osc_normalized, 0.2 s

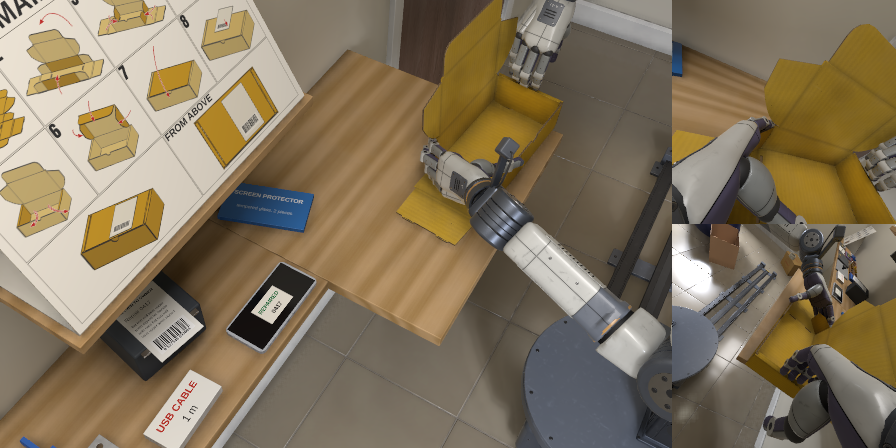R 409 -152 906, -1 -13 -99, 6 99 -13, 60, tips 15 9 124, 21 84 125, 4 84 125, -13 85 122, -27 86 110. L 436 72 872, 4 -91 -41, -99 -9 11, 96, tips 21 30 113, 20 -123 113, 4 -122 115, -13 -120 114, -28 -116 93. Base. Camera 177 942 1809, 32 -52 -79, -85 -52 0

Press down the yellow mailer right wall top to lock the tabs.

[0.000, -0.007, -0.048, 0.000, 0.000, 0.000, -0.25, 0.000, 0.000, 0.000, 0.000, 0.000, 0.000, 0.000, 0.000, 0.000, 0.000, 0.000, 0.000, 0.000, 0.000, 0.000, 0.000, 0.000, 0.000, 0.000, 0.000, 0.000, -1.00, 0.000, 0.000, 0.000, 0.000, 0.000, 0.000, 0.000, 0.000, 0.000, 0.000, 0.000, 0.000, 0.000, 0.000, 0.000, 0.000, 0.000, 0.000]
